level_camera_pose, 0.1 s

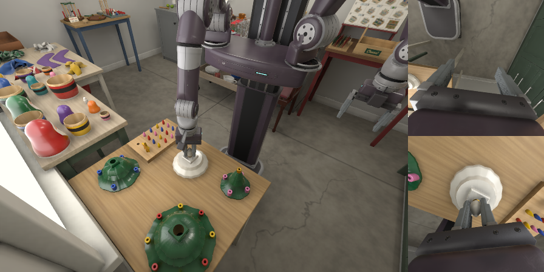R -51 574 485, 0 100 0, -100 0 1, 23. L 513 378 466, -1 100 1, 77 1 -64, 94. Base. Camera 1429, 1 70 71, 100 -1 0
R487644371500600500400500501023 L628595366499600501577501436094 B500500500

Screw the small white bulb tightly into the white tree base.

R487644371500600500400500503017
